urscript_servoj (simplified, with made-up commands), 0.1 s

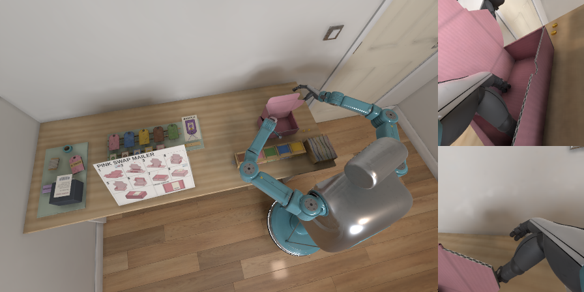R joints 101 43 -83 91 56 -36 94, 721 -121 123, 27 72 -64, 96 -28 9, 86, tips 15 -4 125, 21 97 125, 4 97 125. L joints 98 37 -82 91 80 -55 4, 622 99 15, 3 -1 -100, -64 77 -3, 96, tips 15 11 122, 21 -106 124, 4 -106 125. Torso joints 153. Base. Camera 166 669 1151, 37 -18 -91, -38 -92 2
right: servoj([1.7584, 0.7547, -1.4419, 1.5827, 0.9705, -0.6327, 1.6360])
right: rq_move(26)
right: set_thumb([0.015, -0.004, 0.125])
right: set_index([0.021, 0.097, 0.125])
right: set_middle([0.004, 0.097, 0.125])
left: servoj([1.7033, 0.6426, -1.4253, 1.5904, 1.3969, -0.9566, 0.0710])
left: rq_move(0)
left: set_thumb([0.015, 0.011, 0.122])
left: set_index([0.021, -0.106, 0.124])
left: set_middle([0.004, -0.106, 0.125])
set_torso([0.153])
set_base([0.000, 0.000, 0.0000])

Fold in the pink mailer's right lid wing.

right: servoj([1.7583, 0.7495, -1.4441, 1.5667, 0.9822, -0.6254, 1.6222])
right: set_index([0.021, 0.097, 0.126])
right: set_middle([0.004, 0.098, 0.125])
left: servoj([1.6959, 0.6189, -1.4411, 1.5553, 1.4067, -0.9748, 0.0572])
left: set_thumb([0.016, 0.008, 0.123])
left: set_middle([0.003, -0.112, 0.125])
set_torso([0.152])
